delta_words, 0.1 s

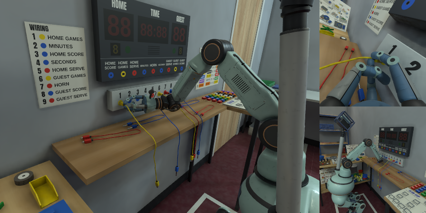R -153 280 838, -94 -1 -33, -33 -1 94, 14, tips 0 27 99, 11 -2 146, -6 -2 144. Base. Camera 1262, 1 32 95, 100 -5 0

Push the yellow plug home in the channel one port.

R left 8 away 10 tipaway 0 close 13t500500499i490502497m501507501 B500500500
